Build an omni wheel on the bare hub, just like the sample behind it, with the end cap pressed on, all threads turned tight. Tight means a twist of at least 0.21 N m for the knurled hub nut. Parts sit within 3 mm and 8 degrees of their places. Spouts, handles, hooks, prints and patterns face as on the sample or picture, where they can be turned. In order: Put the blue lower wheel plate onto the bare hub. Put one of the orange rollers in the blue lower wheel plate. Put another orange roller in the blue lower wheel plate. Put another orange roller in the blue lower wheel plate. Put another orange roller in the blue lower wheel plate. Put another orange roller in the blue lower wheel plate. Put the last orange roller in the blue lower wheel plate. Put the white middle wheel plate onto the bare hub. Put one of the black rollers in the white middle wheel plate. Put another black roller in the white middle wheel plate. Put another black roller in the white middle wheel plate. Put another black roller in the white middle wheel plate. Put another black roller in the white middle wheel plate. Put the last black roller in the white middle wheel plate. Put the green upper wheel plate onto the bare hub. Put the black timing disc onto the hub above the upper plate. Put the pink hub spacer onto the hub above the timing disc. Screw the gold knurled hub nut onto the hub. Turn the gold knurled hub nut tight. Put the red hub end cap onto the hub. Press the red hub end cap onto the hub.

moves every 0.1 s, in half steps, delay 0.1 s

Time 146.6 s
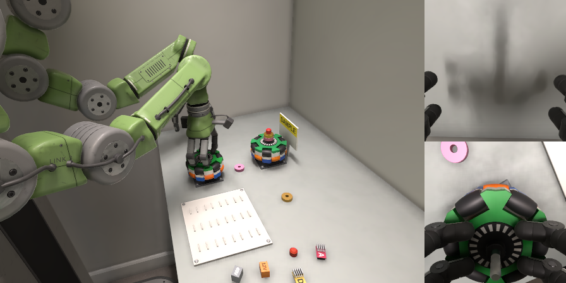C531 R481611417499600500474500403035t518474630i518525630m482528630r482472630e441557351 L470608472500600500403500476114t518565647i518435647m482435647r482565646e410562426

R502458498500494500500r500499500e502492502 Le500492500
R516432502500484500500i500503500
R536418508500476500500t500499501i500502501
R564446513500470500500
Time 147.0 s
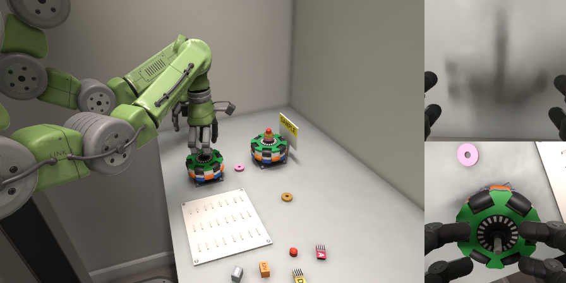C531 R484600417499600501483501402039t518472630i518528630m482529630r482471630e443554352 L470608472500600500403500476114t518565647i518435647m482435647r482565646e410561426

R582492515498468498500
R570548513500468498500e538490526 Le500502500
R546590508500470498500
R522604502502472498500
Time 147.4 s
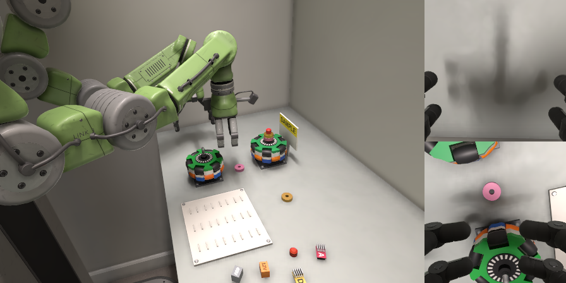C531 R499603421499600499506499400041t519472631i518529631m482529630r482471630e452547359 L470608472500600500403500476114t518565647i518435647m482435647r482565646e410561426

R508598500502474498500
R502576498502482498500
R500552498502490498500
R498526498
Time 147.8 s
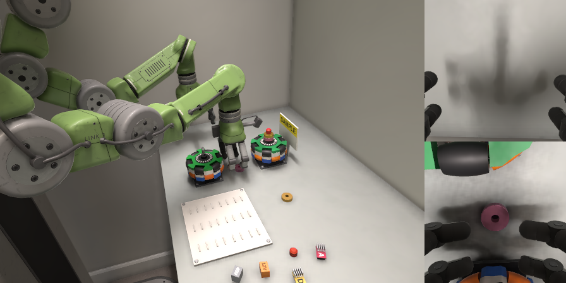C531 R501621421500600499523499403041t519472631i518529631m482529630r482471630e454553361 L470608472500600500403500476114t518565647i518435647m482435647r482565646e410561426

hold
R498500498
hold
R498500498
R498514496
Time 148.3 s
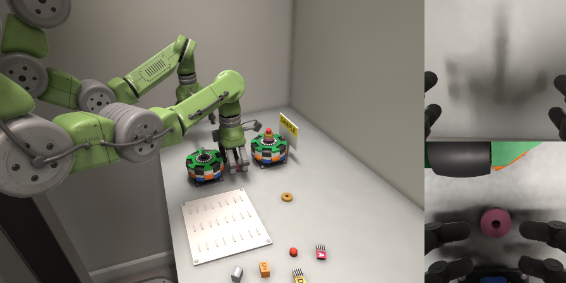C531 R501623421500600500524500403041t519472631i518529631m482529630r482471630e453555360 L470608472500600500403500476114t518565647i518435647m482435647r482565646e410561426

R498526496
R500522496
R498512498
R498506498
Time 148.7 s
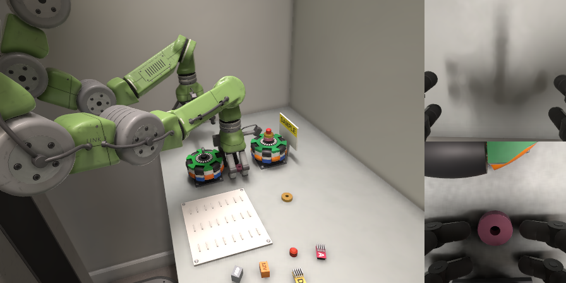C531 R501627421500600500523500403041t518472631i518529630m482529630r482471630e454556360 L470608472500600500403500476114t518565647i518435647m482435647r482565646e410561426

Rt500499500r500500501
Rm500500501
hold
Rt500503500i500497501m500498501r500502501
Rt500509500i500492500m500492500r500508500
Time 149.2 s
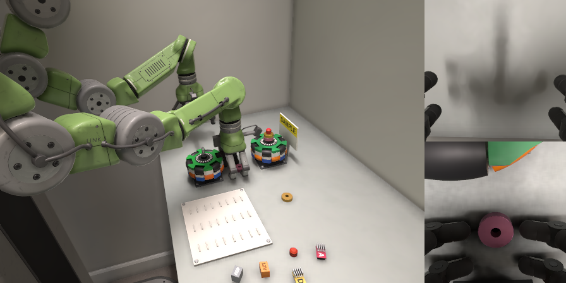C531 R501627421500600500523500403041t518472630i518528630m482529630r482472630e454556361 L470608472500600500403500476114t518565647i518435647m482435647r482565646e410561426

Rt500512500i500488500m500488500r500512500
Rt500499500i500499500m500499500r500501500
Rt500499499i500498499m500498499r500502499
Rt500499499i500497498m500499498r500501498
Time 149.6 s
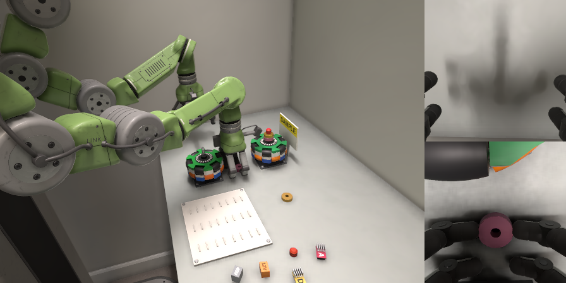C531 R501628421501600500523500403029t518477630i518522630m482522630r482478630e454556361 L470608472500600500403500476114t518565647i518435647m482435647r482565646e410561426

Rt500503500i500495499m500496499r500504499
R498496496t500503500i500495499m500496499
R498486496t500504500i500495499m500496500r500504500
R496470500t500504499i500495499
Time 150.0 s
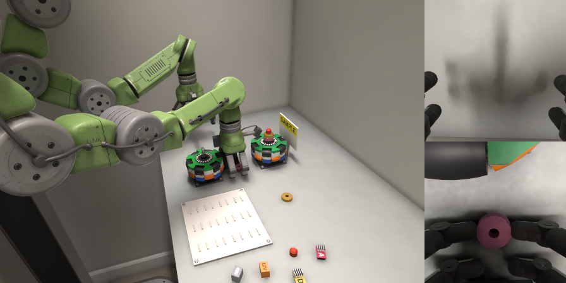C531 R501627421500600500523500403026t518479630i518520629m482518628r482482629e453556360 L470608472500600500403500476114t518565647i518435647m482435647r482565646e410561426

R496452504t500505499m500498500r500503500
R492422510i500494499m500498500
R486398514t500505498i500493498m500498500r500502500
R476388518
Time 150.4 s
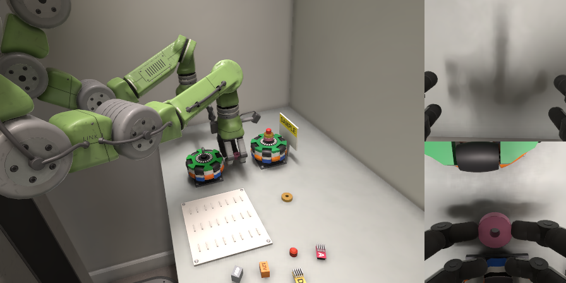C531 R500614423501600500523500403025t518480631i518520630m482516628r482485628e453553361 L470608472500600500403500476114t518565647i518435647m482435647r482565646e410561426

R460390516
R434414507
R410450495
R408498473
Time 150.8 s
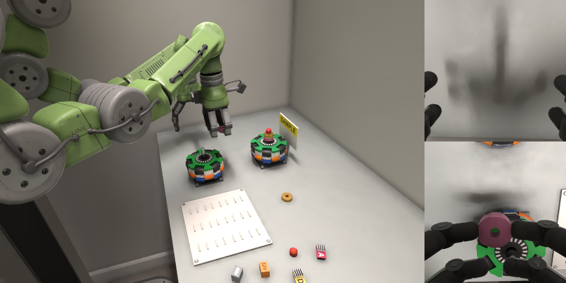C531 R487593425501600500523500403025t518480630i518520631m482515628r482486628e447545360 L470608472500600500403500476114t518565647i518435647m482435647r482565646e410561426

R422534455
R452540452
R482528464
R496514482
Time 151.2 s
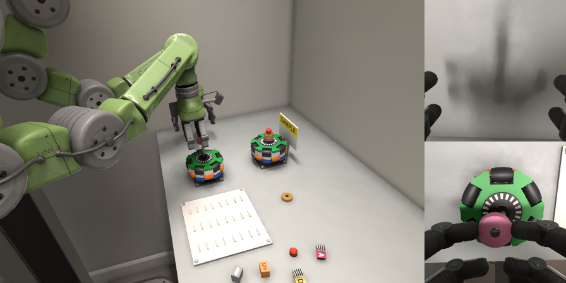C531 R475600416501600500523500403025t518480630i518520631m482515628r482486628e439551350 L470608472500600500403500476114t518565647i518435647m482435647r482565646e410561426

hold
R498500498
hold
hold
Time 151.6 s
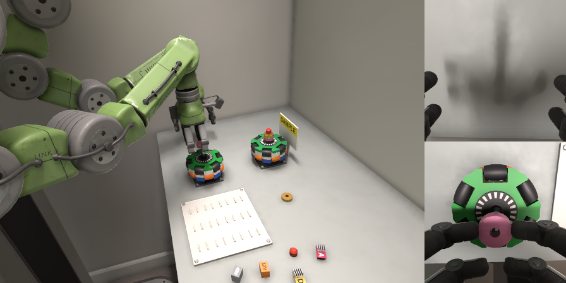C531 R475600416500600500523500403025t518480630i518520631m482515628r482486628e439551349 L470608472500600500403500476114t518565647i518435647m482435647r482565646e410561426

hold
R500502496
R502506498
R502506498
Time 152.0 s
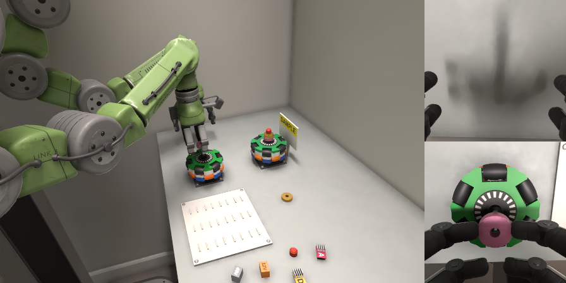C531 R476601416500600500523500403025t518480630i518520631m482515628r482486628e439552349 L470608472500600500403500476114t518565647i518435647m482435647r482565646e410561426

R500504498
R498504498
R498508498
R500512498
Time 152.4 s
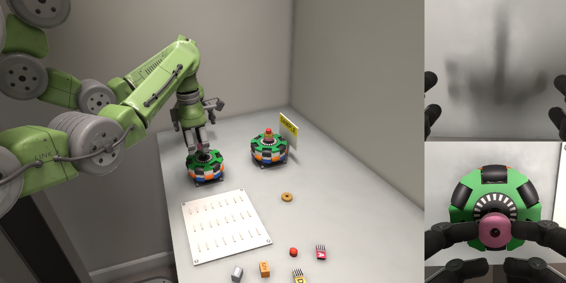C531 R476603416500600500523500403025t518480630i518520631m482515628r482486628e439552349 L470608472500600500403500476114t518565647i518435647m482435647r482565646e410561426

R500516498
R498520498
R498522498
R498516498
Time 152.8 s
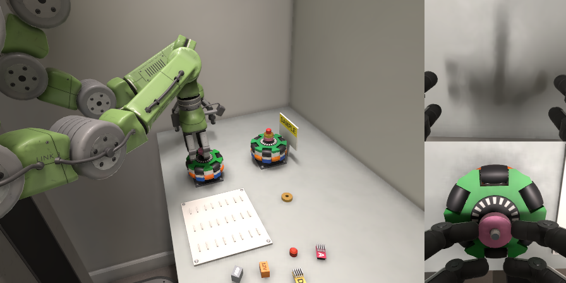C531 R476607416500600500523500403025t518480630i518520631m482515628r482486628e439554349 L470608472500600500403500476114t518565647i518435647m482435647r482565646e410561426

R500508498
hold
hold
hold
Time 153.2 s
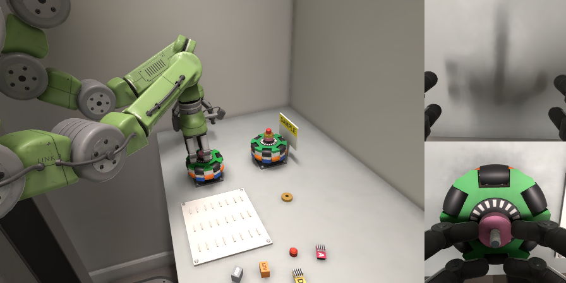C531 R476608416500600500523500403025t518480630i518520631m482515628r482486628e439555349 L470608472500600500403500476114t518565647i518435647m482435647r482565646e410561426

R498498498t500503499i500494498
Rt500501500i500498500
Rt500499500i500501500m500501500r500499500
R500494498t500499500i500501500m500502500r500498500
R502476496t500498499i500502499m500503500r500497500
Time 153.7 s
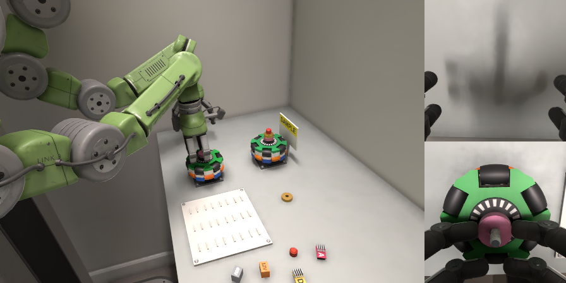C531 R476608416500600500523500403026t518479631i518521631m482515628r482486628e439555349 L470608472500600500403500476114t518565647i518435647m482435647r482565646e410561426

R508458492500498500500t500498499i500502499m500503500r500497500
R540454472500494500500t500494501i500506500m500508501r500492501
R576460451500492500500t500494500m500509501r500490501
R597482439500492500500t500496500i500504500m500508501r500491501
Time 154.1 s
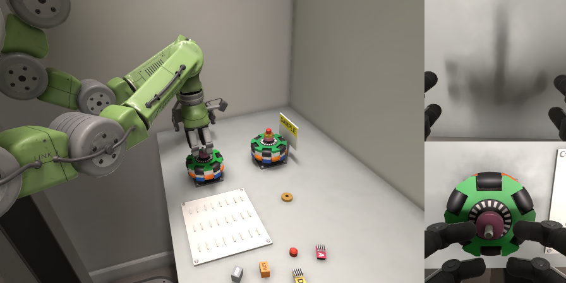C531 R482600412500600500526500404035t518475631i518525631m482520629r482480629e442550348 L470608472500600500403500476114t518565647i518435647m482435647r482565646e410561426

R605504435500492500500m500505501r500495501
R605522435500492500500m500503501r500497501
R603532437500492498500
R599542437498492498500e546500496 Le500502500
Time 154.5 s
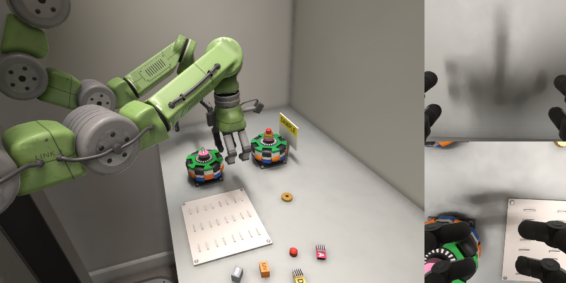C531 R505602398499600500532501405040t518472630i518528631m482527630r482473630e451550346 L470608472500600500403500476114t518565647i518435647m482435647r482565646e410561426

R595552441500490498500e548504496
R584564449500490498500e546510498
R568572457500492498500 Le500494500
R540562476
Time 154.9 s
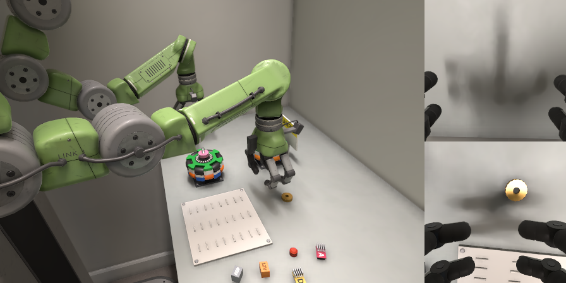C531 R525615386499600500539500408040t518472630i518528631m482527630r482473630e461551346 L470608472500600500403500476114t518565647i518435647m482435647r482565646e410561426

R514548490500498496500
R500526498
hold
hold
